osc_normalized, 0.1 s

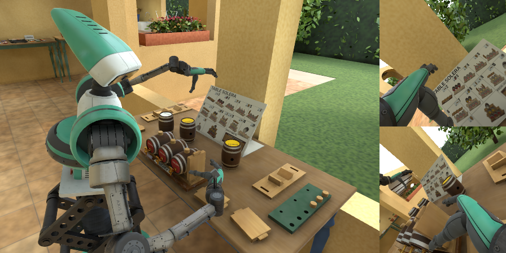R 418 -96 104, -30 95 -11, 95 30 0, 96, tips 15 -12 123, 24 104 125, 6 106 126, -10 40 66, -22 40 59. L 602 333 317, 42 13 -90, -90 -5 -43, 96, tips 15 36 106, 22 -130 107, 4 -130 108, -13 -130 105, -30 -122 87. Base. Camera 60 -865 712, 32 84 -44, 94 -35 2

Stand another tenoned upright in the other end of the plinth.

[0.000, 0.000, 0.000, 0.000, 0.000, 0.000, -1.00, 0.000, 0.000, 0.000, 0.000, 0.000, 0.000, 0.000, 0.000, 0.000, 0.000, 0.000, 0.000, 0.000, 0.000, 0.000, -0.036, -0.006, 0.031, -0.007, 0.012, -0.001, -1.00, 0.000, 0.000, 0.000, 0.000, 0.000, 0.000, 0.000, 0.000, 0.000, 0.000, 0.000, 0.000, 0.000, 0.000, 0.000, 0.000, 0.000, 0.000]
